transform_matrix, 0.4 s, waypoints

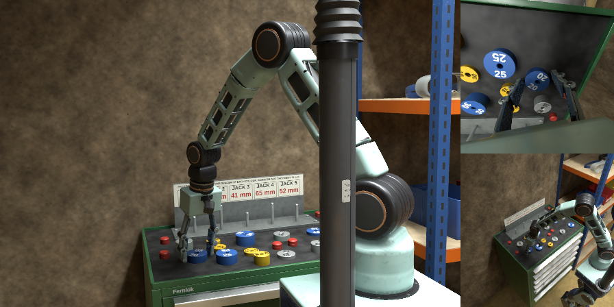R 469 265 27, 19 7 -98, -33 94 1, 70. Base. Camera -647 432 440, 96 -23 -13, -24 -97 -3
matrix: -0.925 -0.331 0.187 0.469 -0.323 0.943 0.074 0.265 -0.201 0.008 -0.980 0.027; gripper: 0.070
base: 0.000 0.000 0.000

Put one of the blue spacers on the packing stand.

matrix: -0.922 -0.339 0.188 0.468 -0.331 0.941 0.075 0.265 -0.202 0.007 -0.979 0.027; gripper: 0.046
